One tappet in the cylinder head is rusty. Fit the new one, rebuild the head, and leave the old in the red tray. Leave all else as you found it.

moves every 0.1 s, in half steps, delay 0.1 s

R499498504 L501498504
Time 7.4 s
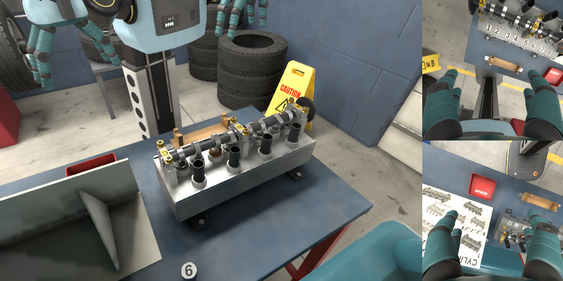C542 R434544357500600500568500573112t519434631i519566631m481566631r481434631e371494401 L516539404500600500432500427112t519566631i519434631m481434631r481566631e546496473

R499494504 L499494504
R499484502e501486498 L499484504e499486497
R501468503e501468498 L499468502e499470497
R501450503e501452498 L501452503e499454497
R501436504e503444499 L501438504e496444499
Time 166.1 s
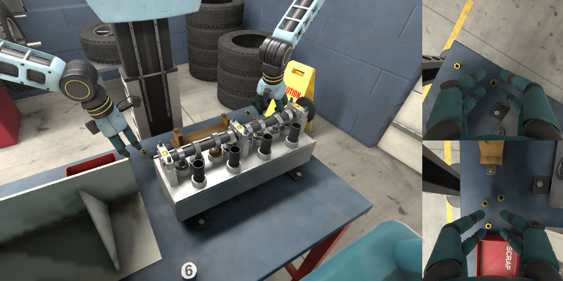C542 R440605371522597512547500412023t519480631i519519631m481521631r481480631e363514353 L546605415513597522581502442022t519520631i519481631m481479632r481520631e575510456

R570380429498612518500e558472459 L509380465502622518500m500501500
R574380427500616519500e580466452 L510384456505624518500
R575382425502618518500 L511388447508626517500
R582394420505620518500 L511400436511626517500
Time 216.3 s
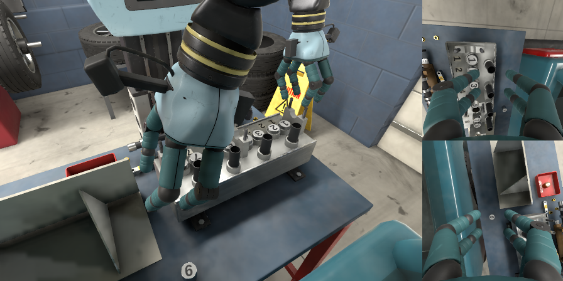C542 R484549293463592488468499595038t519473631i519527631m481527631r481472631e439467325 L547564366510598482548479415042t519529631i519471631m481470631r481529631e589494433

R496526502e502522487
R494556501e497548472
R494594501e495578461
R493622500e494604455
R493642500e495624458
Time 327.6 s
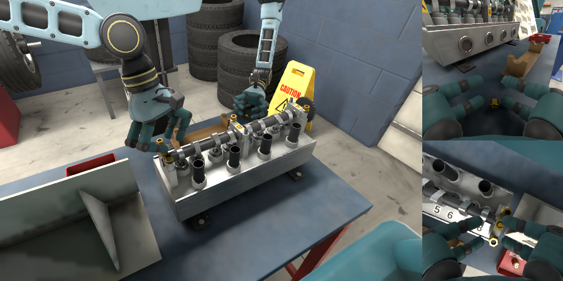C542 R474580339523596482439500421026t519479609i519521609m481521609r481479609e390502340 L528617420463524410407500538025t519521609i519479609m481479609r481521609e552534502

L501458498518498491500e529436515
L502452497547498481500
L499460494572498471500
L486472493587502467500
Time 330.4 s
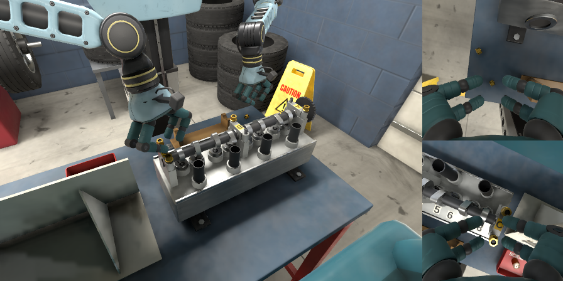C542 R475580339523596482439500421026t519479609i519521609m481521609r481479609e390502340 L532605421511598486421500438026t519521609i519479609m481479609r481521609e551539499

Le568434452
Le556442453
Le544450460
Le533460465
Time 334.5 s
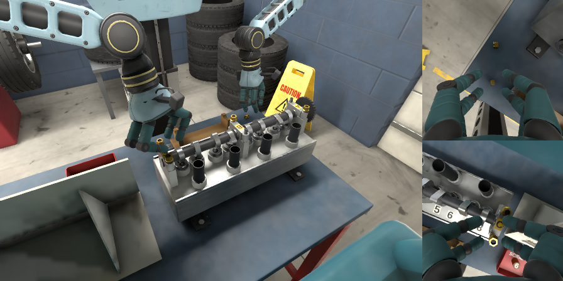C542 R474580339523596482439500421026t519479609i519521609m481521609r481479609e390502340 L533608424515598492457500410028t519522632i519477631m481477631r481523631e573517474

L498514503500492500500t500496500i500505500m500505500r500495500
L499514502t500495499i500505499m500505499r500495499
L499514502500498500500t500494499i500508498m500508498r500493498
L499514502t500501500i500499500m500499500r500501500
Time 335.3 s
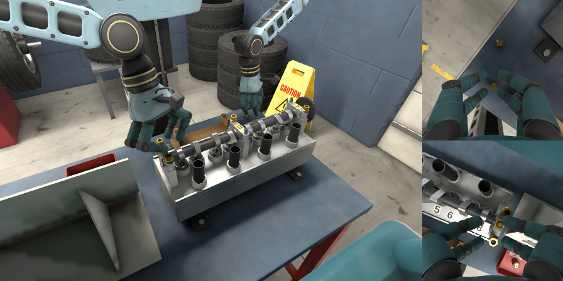C542 R474580339523596482439500421026t519479609i519521609m481521609r481479609e390502340 L533613424516599493461500408016t519516630i519484630m481484630r481516630e573519472

L499510502
L497508501t500502501
hold
hold
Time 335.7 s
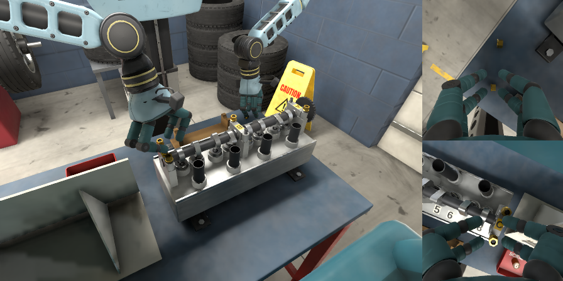C542 R474580339523596482439500421026t519479609i519521609m481521609r481479609e390502340 L533615424516599493461500408018t519517631i519483631m481483631r481517631e573520471

L499502502
hold
hold
hold
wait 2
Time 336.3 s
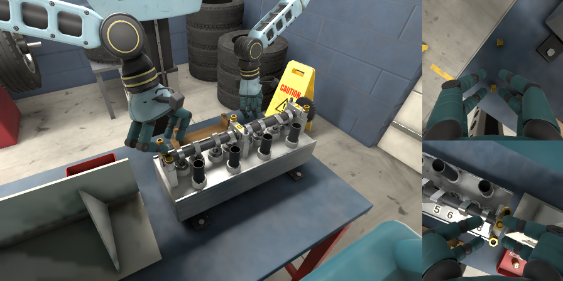C542 R474580339523596482439500421026t519479609i519521609m481521609r481479609e390502340 L533615424516599493461500408019t519517631i519482631m481482631r481517631e572520471

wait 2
L498502499
L498506499
L498510499
L497512501
L497512501
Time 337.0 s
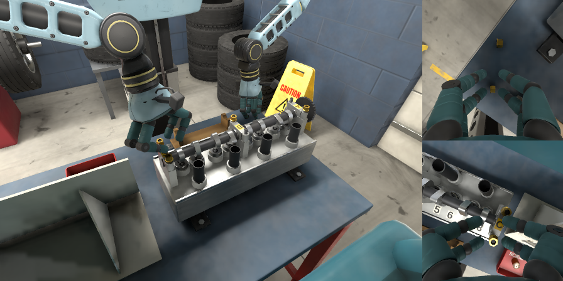C542 R474580339523596482439500421026t519479609i519521609m481521609r481479609e390502340 L533617424516599493461500408019t519517631i519482631m481482631r481517631e572521471

L497512501
L499510502
L499508502
hold
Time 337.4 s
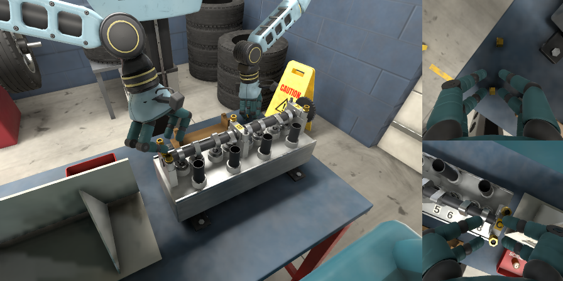C542 R474580339523596482439500421026t519479609i519521609m481521609r481479609e390502340 L533619424516599493461500408019t519517631i519482631m481482631r481517631e572522470

hold
hold
Lt500495500i500505500m500505500r500496500
hold
Lt500495500r500496500
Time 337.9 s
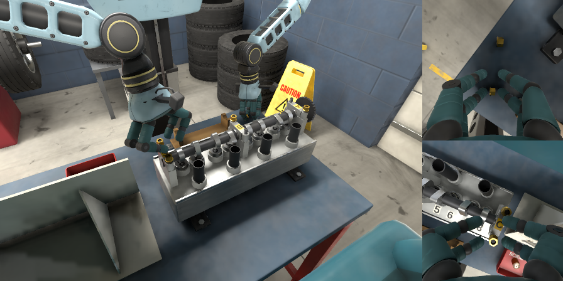C542 R474580339523596482439500421026t519479609i519521609m481521609r481479609e390502340 L533619424516599493461500408015t519515631i519484631m481484631r481516631e572522469

Lt500496500i500505500m500505500r500496500
Lt500497500r500496500
Lt500497499i500504499m500504499r500496499
Lt500495497i500508496m500508496r500492496
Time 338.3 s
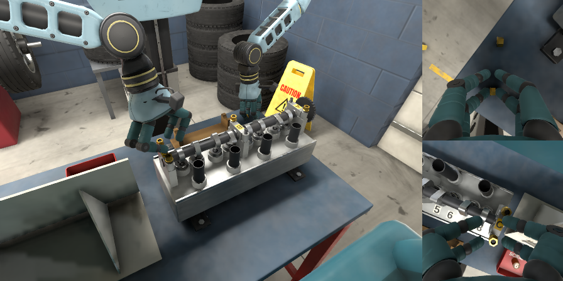C542 R474580339523596482439500421026t519479609i519521609m481521609r481479609e390502340 L533619424516599493461500408004t519510631i519489631m481488631r481512631e572522469

Lt500493496i500511494m500512494r500488494
Li500509496m500512495
Lt500498500i500503499m500506498r500494498
Lt500501501i500498501m500502500r500498500
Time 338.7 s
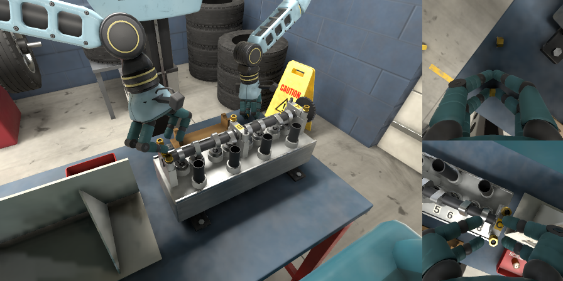C542 R474580339523596482439500421026t519479609i519521609m481521609r481479609e390502340 L533619424516599493461500408000t519507629i519494628m481490630r481510630e572522469

Lt500501501
L499498502
L499490502t500498499i500504498m500507497r500493497
L499482502t500495498i500508496m500511495r500489495
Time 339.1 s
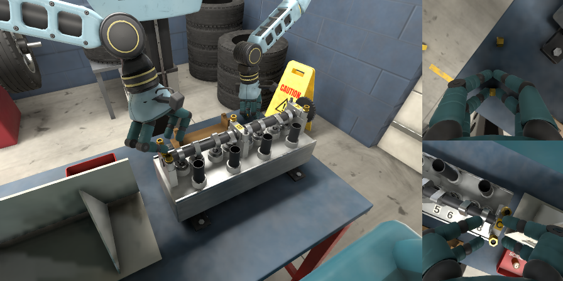C542 R474580339523596482439500421026t519479609i519521609m481521609r481479609e390502340 L533619424516599493461500408000t519508630i519492629m481489631r481511630e572522469

L497476501
L499474502t500498499i500503499m500507497r500494497
L499480502t500501500i500498501m500502499r500498499
L499486502
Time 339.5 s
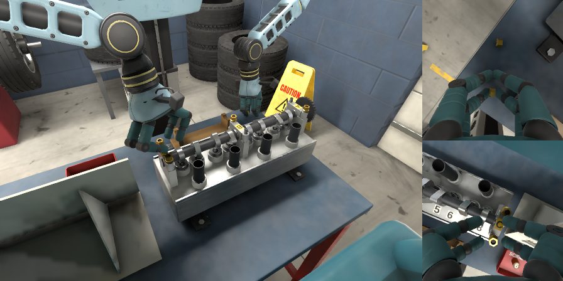C542 R474580339523596482439500421026t519479609i519521609m481521609r481479609e390502340 L533616424516599493461500408000t519507629i519494628m481490630r481510630e572521471

L499492502
Lt500498499i500504498m500507497r500493497
Lt500495498i500508496m500511495r500489495
hold
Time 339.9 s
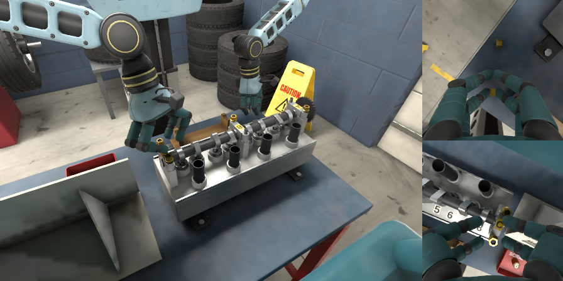C542 R474580339523596482439500421026t519479609i519521609m481521609r481479609e390502340 L533614424516599493461500408000t519507629i519493629m481490630r481510630e572520472

Lt500498500i500503499m500506498r500494498
Lt500502501i500498501m500502500r500498500
Lt500501501
hold
Lt500497499i500504499m500507497r500493497
Lt500495497i500508496m500511495r500489495
hold
Lt500499499i500503498m500507497r500494497
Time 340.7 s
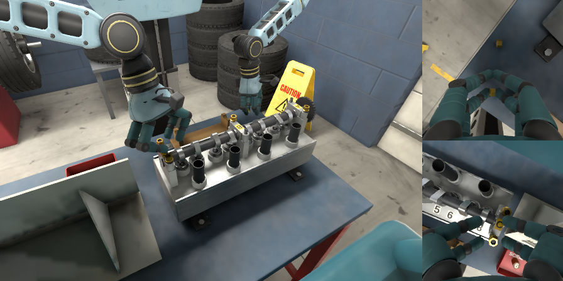C542 R474580339523596482439500421026t519479609i519521609m481521609r481479609e390502340 L533614424516599493461500408000t519507629i519494628m481490630r481510630e573520472

L491490496500510500500t500502501i500498501m500502499r500498499
L477474487500528500500t500501501
L460460473500552500500
L445456463500574500500t500497499i500504499m500507498r500493498
L434456455500590500500t500494497i500508496m500511495r500489495e502502446
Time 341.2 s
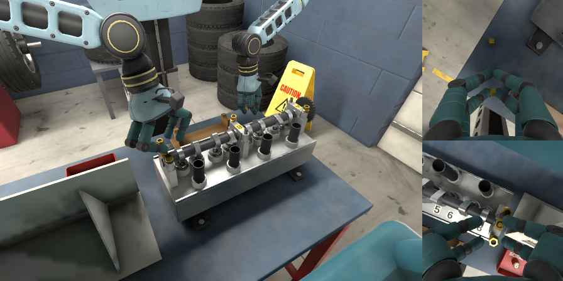C542 R474580339523596482439500421026t519479609i519521609m481521609r481479609e390502340 L530611422515599491450500414000t519508630i519493629m481490630r481511630e573520471

L428460454500596500500r500489496e501500433
L425466450498600499500t500498499i500503498m500506497r500494497
L421476449500600500500t500502501i500498501m500502500r500498500
L420488446500600500500
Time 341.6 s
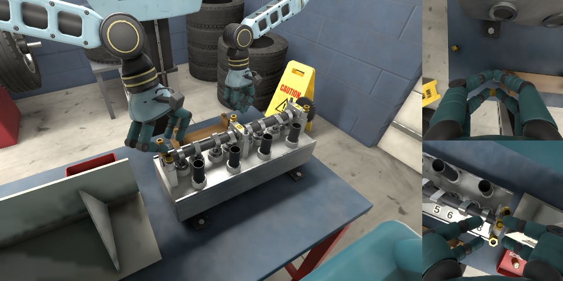C542 R474580339523596482439500421026t519479609i519521609m481521609r481479609e390502340 L519604414509599485413500450000t519506629i519494628m481491630r481510630e573520461

L419496448500600500500m500502499
L419500448499600502500t500497499i500504498m500507497r500493497
L420502446499600502500t500494498i500508497m500511495r500489495e471494401
L419502445499600502500
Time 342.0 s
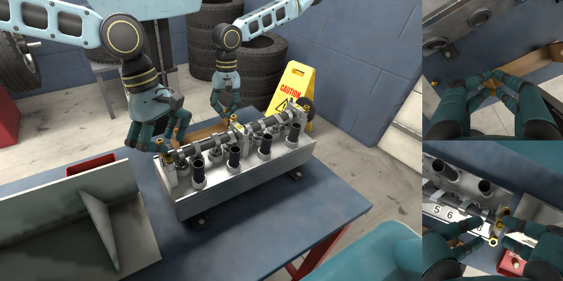C542 R474580339523596482439500421026t519479609i519521609m481521609r481479609e390502340 L506603405500599483400500505000t519508630i519493629m481490630r481511631e570521446

L420502444499600502500t500498499i500503499m500507497r500494497
L419502445500600500500t500502500i500498500m500502499r500498499
L420504446500600500500
L429518452499588502500i500499500
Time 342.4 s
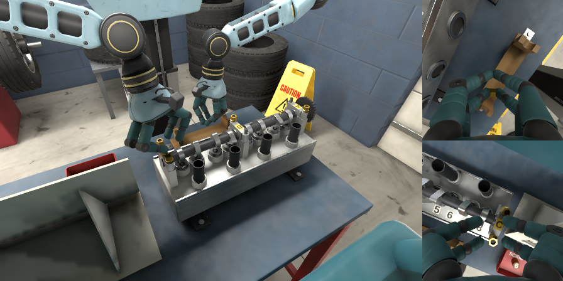C542 R474580339523596482439500421026t519479609i519521609m481521609r481479609e390502340 L493604396490599486418500558000t519507630i519494629m481490630r481511630e564520429

L445540463499566502500t500497499i500504498m500507497r500493497
L467552478499542502500t500494498i500508497m500511496r500489496
L484550492m500511496
L494538498t500498499i500503499m500506497r500494497
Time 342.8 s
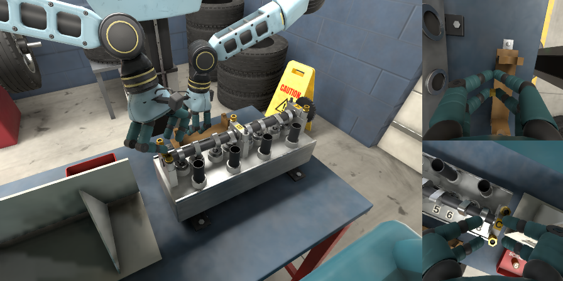C542 R474580339523596482439500421026t519479609i519521609m481521609r481479609e390502340 L483609389486599492449500586000t519507629i519494628m481490630r481510630e555520417

L499524502t500502501i500498501m500502499r500498499
L501514503
hold
Lt500497498i500504498m500507497r500493497
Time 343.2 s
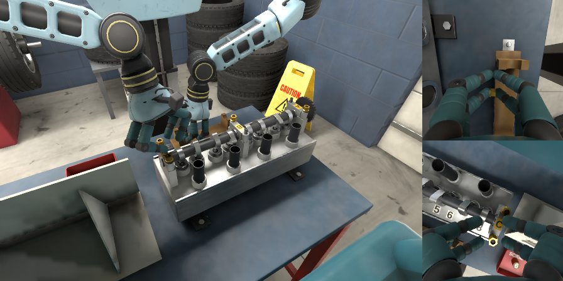C542 R474580339523596482439500421026t519479609i519521609m481521609r481479609e390502340 L482614389485599492452500588000t519508630i519493629m481490630r481511630e553523417

Lt500494497i500508496m500511495r500489495
hold
Lt500498500i500503499m500506498r500494498
Lt500502501i500498501m500502500r500498500
hold
Lt500501500
Lt500497499i500504498m500507497r500493497
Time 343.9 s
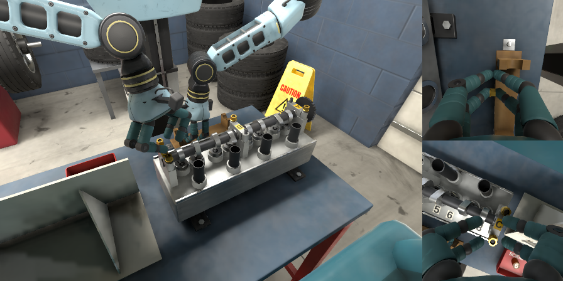C542 R474580339523596482439500421026t519479609i519521609m481521609r481479609e390502340 L482615389485599492452500588000t519507630i519493629m481490630r481510630e553523417

Lt500494498i500508497m500511495r500489495
Lt500495498i500508497
Lt500499500i500502500m500505498r500495498
L499502504t500502500i500498500m500502499r500498499
L498506506i500499500
L498510506
L498510503t500497499i500504498m500507497r500493497
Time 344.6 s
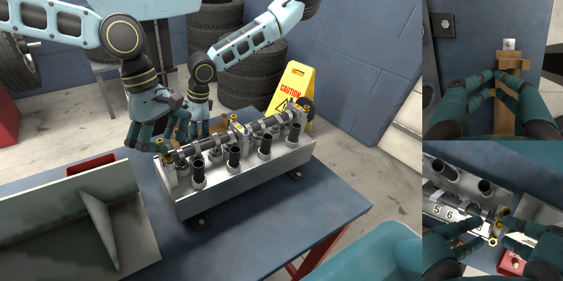C542 R474580339523596482439500421026t519479609i519521609m481521609r481479609e390502340 L482615389485599492452500588000t519508630i519493629m481490630r481511630e553524417

L498510503t500494498i500508497m500511495r500489496
L499508502
L501506503t500498500i500503499m500506498r500494498
L501504503t500502501i500498501m500502500r500498500
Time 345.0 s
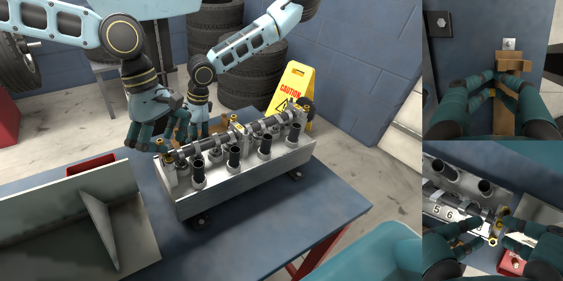C542 R474580339523596482439500421026t519479609i519521609m481521609r481479609e390502340 L482617389485599492452500588000t519507629i519494629m481490630r481510630e552525417

Lm500502499r500498499
Lt500501500r500498499
Lt500497499i500504498m500507497r500494497
Lt500494497i500508496m500511495r500490495
hold
Lt500498499i500503499m500507497r500494498
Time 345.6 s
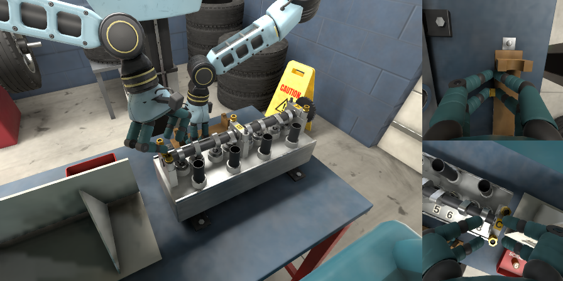C542 R474580339523596482439500421026t519479609i519521609m481521609r481479609e390502340 L482617389485599492452500588000t519507630i519493629m481490630r481510630e552525417

Lt500502501i500498501m500502500r500499500
hold
Lm500503499
Lm500503499
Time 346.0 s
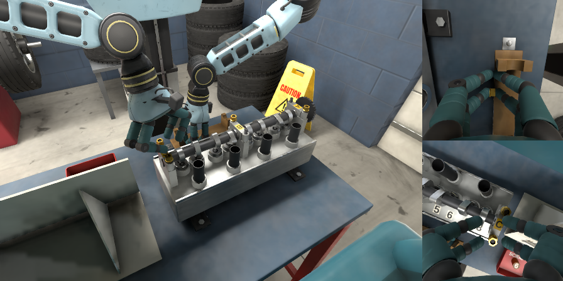C542 R474580339523596482439500421026t519479609i519521609m481521609r481479609e390502340 L482617389485599492452500588000t519508630i519493629m481489631r481510630e552525417

Lt500504501i500495501m500499500r500502500
Lt500510501i500489501m500492500r500508500
Lt500513501i500486502m500489501r500511501
Lm500490500r500511501
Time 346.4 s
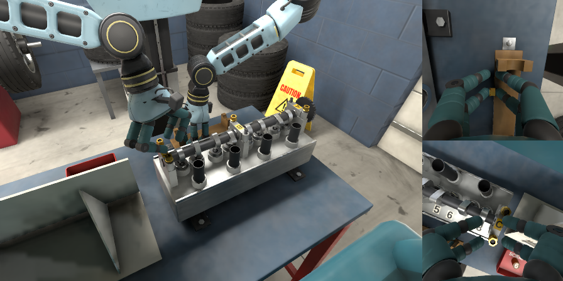C542 R474580339523596482439500421026t519479609i519521609m481521609r481479609e390502340 L482617389485599492452500588012t519514631i519486630m481486631r481514630e552525417

Lm500494500r500509501
Lr500508501
Li500499500
hold
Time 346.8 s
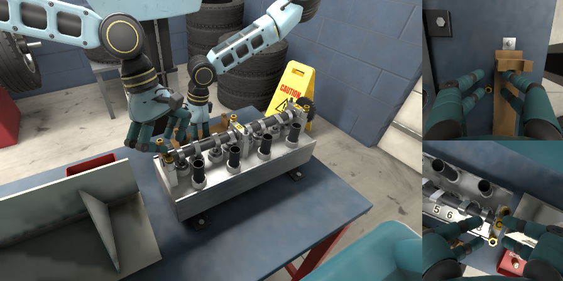C542 R474580339523596482439500421026t519479609i519521609m481521609r481479609e390502340 L482617389485599492452500588027t519522631i519478631m481478631r481522631e552525417

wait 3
Lr500502501
hold
Lr500501501
hold
L499496502
L499488502
L499480502r500500501
L502472501r500499500
